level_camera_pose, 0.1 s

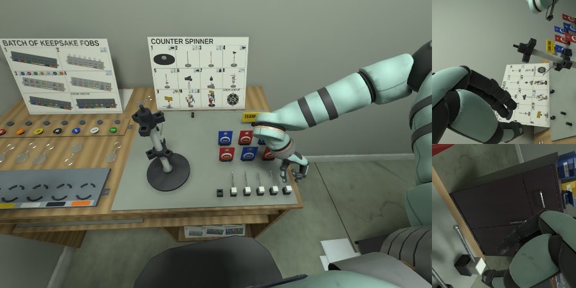R 238 474 231, 1 91 -42, 100 0 3, 14, tips 13 21 104, 13 58 106, 6 37 62. L -412 240 151, 10 80 59, -78 43 -45, 14, tips 12 -26 105, 20 -53 106, 6 -53 105. Base. Head -10 48. Camera 551, 1 79 61, 100 -1 0
R560619308501591458600500503014t500500500i500500500m500500500 L397560288510580559422543455014t500500500i500500500m500500500 B500500500 E500500

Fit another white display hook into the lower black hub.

R560624306502591458600499503014
